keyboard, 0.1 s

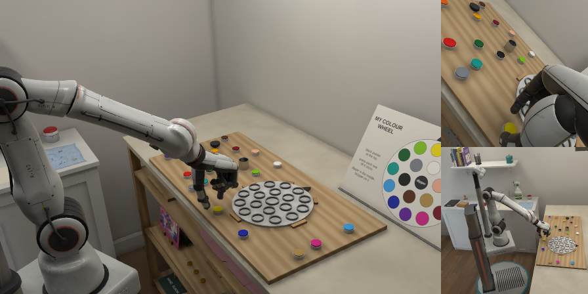R -73 744 1174, 0 100 0, 65 0 76, 22, tips 22 36 177, 22 97 178, 9 62 106, -14 57 94, -31 56 85. Base. Camera 805, -3 44 90, 100 7 0

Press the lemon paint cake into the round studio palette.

> d2 s2 q1
